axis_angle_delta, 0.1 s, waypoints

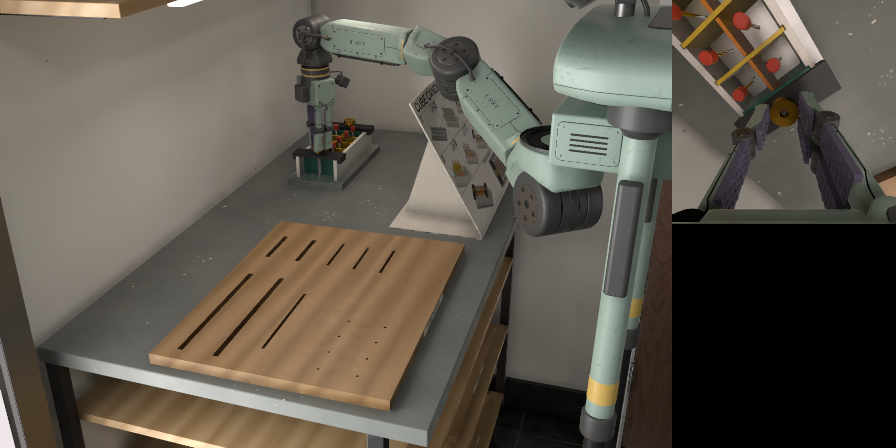R 826 -298 104, 0 0 -100, -86 50 0, 28. Base. Camera 1 1219 690, 42 -81 -42, -89 -45 -3

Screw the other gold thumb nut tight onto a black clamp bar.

position: 0.0 0.0 -0.2; rotation: 0.01 0.00 -1.00 38.3; gripper: 0.0
base: -0.1 0.0 0.0
